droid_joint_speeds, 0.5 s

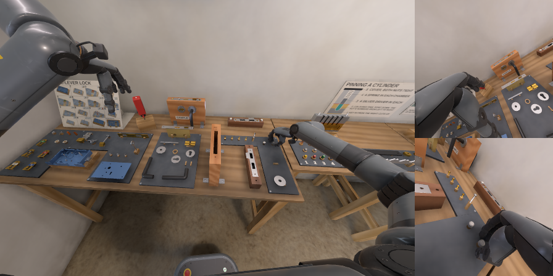R joints 33 66 -44 75 88 -36 -19, 651 -435 22, 6 2 -100, 93 37 6, 24, tips 17 27 123, 25 67 125, 6 67 124, -13 40 67. L joints 50 73 -18 123 70 -96 50, 554 247 389, 0 0 -100, -100 0 0, 96, tips 17 13 122, 29 -106 123, 6 -107 125, -18 -107 121. Torso joints 705. Base. Camera 131 -6 613, 70 -5 -71, -7 -100 0

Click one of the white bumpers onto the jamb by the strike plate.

[0.00, 0.00, 0.00, 0.00, 0.00, 0.00, 0.00, 0.90, 0.000, 0.013, -0.002, -0.001, -0.018, -0.001, 0.000, -0.018, -0.001, 0.000, 0.000, 0.000, 0.00, 0.00, 0.00, 0.00, 0.00, 0.00, 0.00, 0.00, 0.000, 0.000, 0.000, 0.000, 0.000, 0.000, 0.000, 0.000, 0.000, 0.000, 0.000, 0.000, 0.000, 0.000, 0.000, 0.000]
